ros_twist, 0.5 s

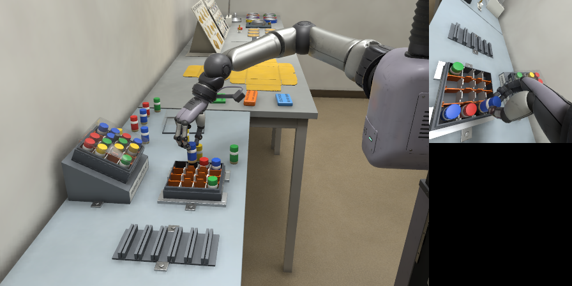R 509 -136 99, 0 0 -100, 71 70 0, 17, tips 13 25 104, 20 55 105, 6 54 105, -9 36 47. Base. Camera 367 752 533, 9 -90 -43, -100 -9 0

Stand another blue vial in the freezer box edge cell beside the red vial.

twist: {linear: {x: -0.001, y: -0.006, z: -0.026}, angular: {x: 0.04, y: -0.03, z: 0.00}}
gripper: {position: 0.001}
thumb: {thumb_x: 0.000, thumb_y: 0.000, thumb_z: 0.000}
index: {index_x: 0.000, index_y: 0.000, index_z: 0.000}
middle: {middle_x: 0.000, middle_y: 0.000, middle_z: 0.000}
ring: {ring_x: 0.000, ring_y: 0.000, ring_z: 0.000}
cmd_vel: {linear: {x: 0.000, y: 0.000}, angular: {z: 0.000}}
